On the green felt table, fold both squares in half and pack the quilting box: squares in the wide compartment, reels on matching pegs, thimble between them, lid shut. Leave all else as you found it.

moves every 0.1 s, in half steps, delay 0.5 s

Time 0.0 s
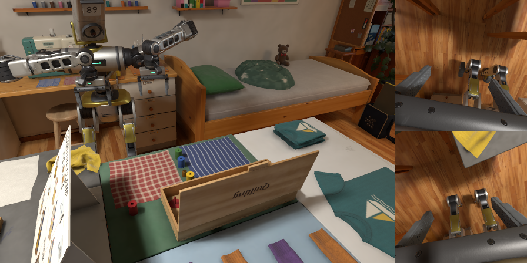C532 R388628497500600500403500474110e318583479 L449624525500600500403500474110e486560586

hold
R500494500 L500494500
R500482500e500482500 L500482500e500482500
R500464500e500464500 L500464500e500464500
R500452500e500454500 L500454500e500456500
R500450500e500454500 L500450500e498456502
R500456500e500458500 L500456500e500458502
R500460500e500460500 L500460500e500460500
R500468500e500464500 L500468500e502462498
R500484500e500476498 L500482500e503472496
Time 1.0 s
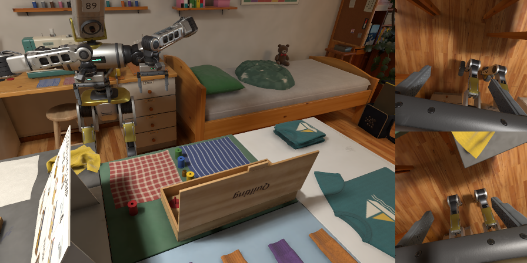C532 R388620497500600500403500474110e318576479 L449616525500600500403500474110e486554586

Le502490498
hold
hold
hold
hold
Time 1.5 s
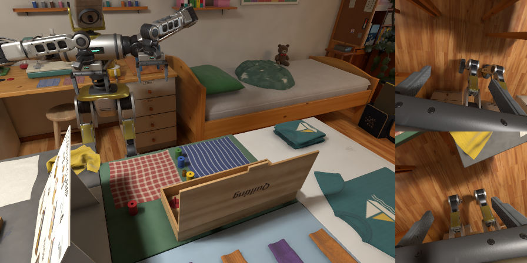C532 R388611497500600500403500474110e318566479 L449607525500600500403500474110e486544586

B500500503
B500500511
B500500522
B500500532
B500500542
R502500502 B500500550
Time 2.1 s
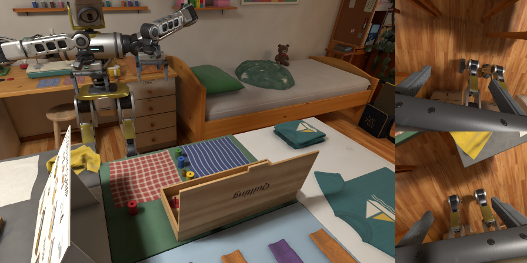C532 R388611497500600500403500474110e319566479 L449607525500600500404500474110e486544586

L502500502 B500500558
B500500564
B500500570
B500500574
B500500577
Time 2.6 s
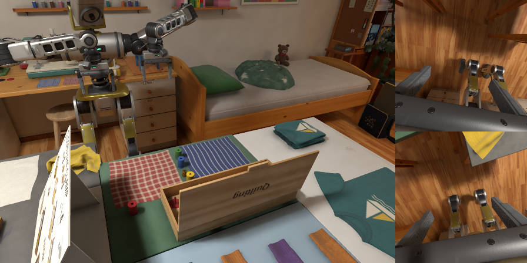C532 R397611500500600500407500463110e332566474 L454607535500600500407500463110e484544602

B500500578
B500500578
B500500577
B500500575
B500500571
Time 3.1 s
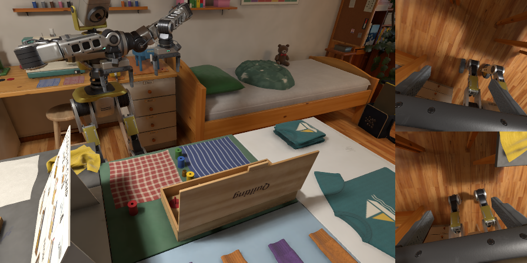C532 R416611512500600500420500440110e362566470 L463607560500600500420500440110e473544634

B500500565
B500500558
B500500551
B500500543
B500500533
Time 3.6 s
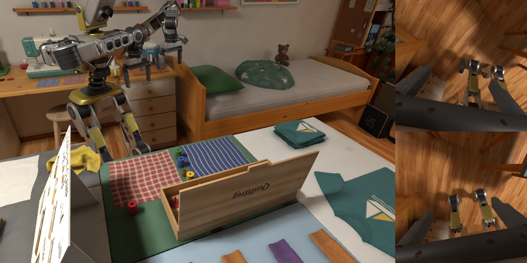C532 R434611530500600500441500419110e394566474 L464607590500600500441500419110e453544664

L500500498 B500500523
R500500498 B500500513
L500500498 B501500505
B507500500
B516500499
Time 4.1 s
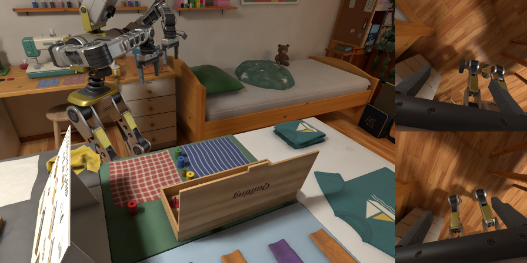C532 R442611546500600500459500409110e412566481 L460607611500600500459500409110e436544678

B526500500
B536500500
B544500500
R502500498 B551500500
B556500500
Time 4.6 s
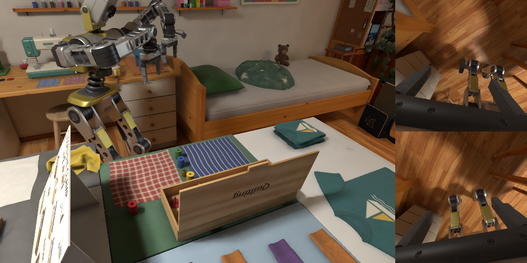C532 R446611546500600500461500408110e417566481 L462607611500600500461500408110e437544679

B561500500
B565500499
B567500499
B568500500
B567500500
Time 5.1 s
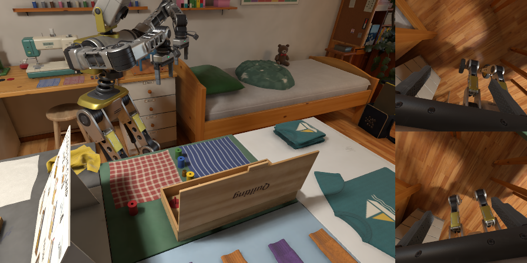C532 R466611538500600500461500408110e440566471 L482607603500600500461500408110e460544669

B565500500
B562500499
B558500499
B552500500
B544500500
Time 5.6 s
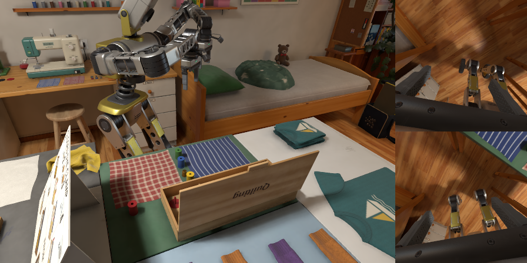C532 R503611522500600500461500408110e474566457 L519607587500600500461500408110e494544654

B536500500
B528500500
B519500500
B510500500
B502500497
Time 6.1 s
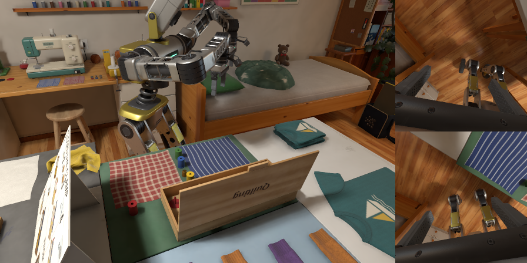C532 R529611511500600500461500408110e502566445 L545607576500600500461500408110e522544642

B499500488
B499500476
R500500498 B500500465
L500500498 B501500454
R498500498 L500500498 B501500445
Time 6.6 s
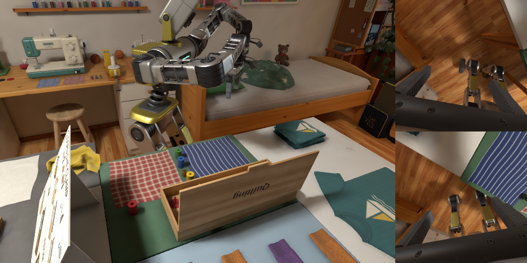C532 R540611506500600500461500408110e510566441 L556607571500600500461500408110e531544639

B500500437
L500500498 B500500431
B500500427
B500500424
B500500423
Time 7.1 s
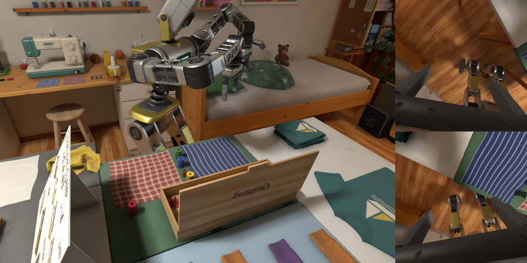C532 R533611495500600500448500415110e495566435 L559607557500600500448500415110e545544627

B500500424
B500500427
B500500432
B500500439
B500500447
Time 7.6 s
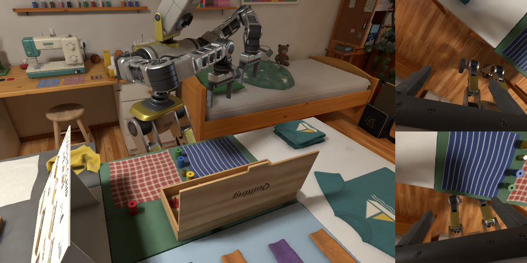C532 R518611476500600500426500433110e465566429 L560607528500600500426500433110e566543600

B500500456
B500500466
R502500500 B500500477
L502500502 B500500489
hold
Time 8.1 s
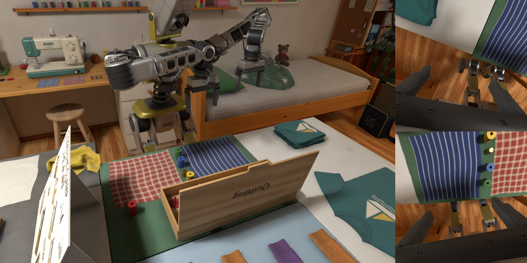C532 R502611464500600500412500452110e437566431 L555607506500600500413500452110e578543572

hold
hold
R500500500
hold
hold
